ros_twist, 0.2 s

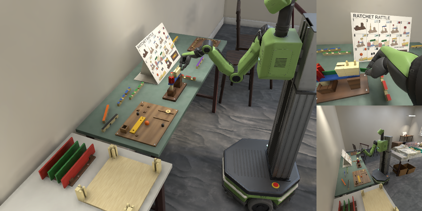R 573 -197 118, 36 33 -87, 74 -67 5, 0, tips 16 41 124, 17 53 125, 7 45 62, -10 43 55. Base. Camera 430 1511 1131, 14 -78 -61, -99 -15 -5

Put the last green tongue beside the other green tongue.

twist: {linear: {x: -0.014, y: -0.050, z: 0.050}, angular: {x: -0.09, y: -0.03, z: -0.08}}
gripper: {position: 0.000}
thumb: {thumb_x: 0.000, thumb_y: 0.000, thumb_z: 0.000}
index: {index_x: 0.000, index_y: 0.000, index_z: 0.000}
middle: {middle_x: 0.000, middle_y: 0.000, middle_z: 0.000}
ring: {ring_x: 0.000, ring_y: 0.000, ring_z: 0.000}
cmd_vel: {linear: {x: 0.000, y: 0.000}, angular: {z: 0.00}}
